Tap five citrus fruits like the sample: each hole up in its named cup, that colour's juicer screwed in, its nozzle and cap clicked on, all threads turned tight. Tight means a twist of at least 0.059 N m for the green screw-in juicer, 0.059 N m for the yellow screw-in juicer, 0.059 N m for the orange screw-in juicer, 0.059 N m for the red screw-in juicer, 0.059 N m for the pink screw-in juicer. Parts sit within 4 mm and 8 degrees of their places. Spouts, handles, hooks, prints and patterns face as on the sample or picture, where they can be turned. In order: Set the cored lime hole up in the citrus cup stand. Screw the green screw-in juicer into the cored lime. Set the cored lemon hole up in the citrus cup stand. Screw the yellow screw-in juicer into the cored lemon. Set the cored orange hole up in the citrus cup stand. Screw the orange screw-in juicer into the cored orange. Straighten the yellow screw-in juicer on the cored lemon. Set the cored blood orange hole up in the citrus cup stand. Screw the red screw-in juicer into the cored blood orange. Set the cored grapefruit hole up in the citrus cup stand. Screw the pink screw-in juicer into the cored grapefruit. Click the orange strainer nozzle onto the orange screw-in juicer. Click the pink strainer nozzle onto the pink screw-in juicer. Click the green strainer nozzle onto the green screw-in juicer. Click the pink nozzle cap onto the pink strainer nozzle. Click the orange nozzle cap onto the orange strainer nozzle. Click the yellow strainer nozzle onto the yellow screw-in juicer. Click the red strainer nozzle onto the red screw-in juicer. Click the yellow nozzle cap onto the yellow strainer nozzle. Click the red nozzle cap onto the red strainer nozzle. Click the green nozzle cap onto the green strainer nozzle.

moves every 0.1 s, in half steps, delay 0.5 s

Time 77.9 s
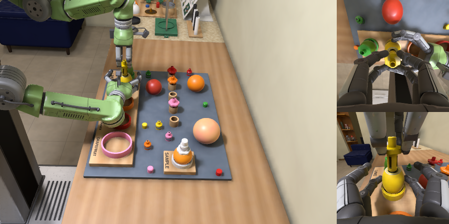C541 R466664489507510599600500493094t519445647i518555647m482533649r482468650e393624412 L466649490499600500504500400016t519515646i518483646m482482646r482517646e393602506

L497506501500610500500i501516494m501517494r501484494
L497506501500610500500i501515494m501517494r501484494
L497506501500610500500
L497506501501610498500
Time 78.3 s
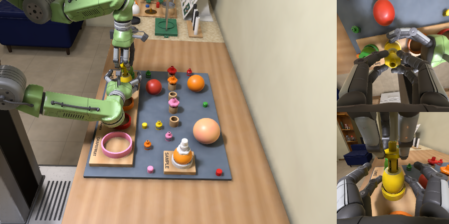C541 R466664489507510599600500493094t519445647i518555647m482533649r482468650e393624412 L466650490501600499482499402016t519515646i518483646m482482646r482517646e392605506

L498506499501610498500e501508498
L498506499500610500500
L497506501500610500500e500500500
L497506501500608500500
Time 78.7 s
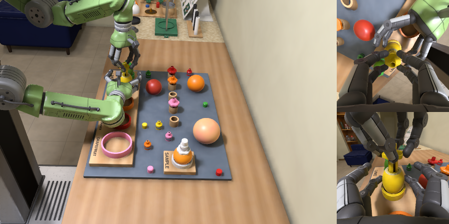C541 R466664489507510599600500493094t519445647i518555647m482533649r482468650e394624412 L466651490500600499419500441016t519515646i518483646m482482646r482517646e393608506

L497506501501608498500e500506500
L498506499501610498500i501515495m501516494r501485495
L498506499500612500500e500506500
L498506499500610500500e500502500
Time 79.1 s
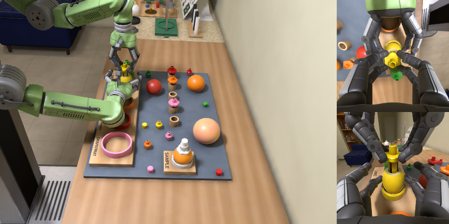C541 R466664489507510599600500493094t519445647i518555647m482534650r482468650e394624412 L466652490500600499403500525016t519515646i518483646m482482646r482517646e394611506

L498506499500610500500e497502501
L498506499500610500500
L498506499498610499500t499490496i501514495m501515494r501485495e500508500
L498506499498610499500
